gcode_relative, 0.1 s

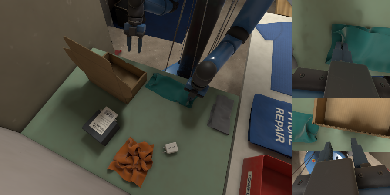R 404 -249 151, 42 10 -90, 22 -98 0, 44. L 474 112 29, 0 -2 -100, -9 -100 2, 3. Base. Camera 889 78 702, -41 -23 -88, -45 89 -2

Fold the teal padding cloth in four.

T2 G91 G1 X0.2 Y-1.0 Z3.0 A0.3 B0.2 C0.0 S5.3
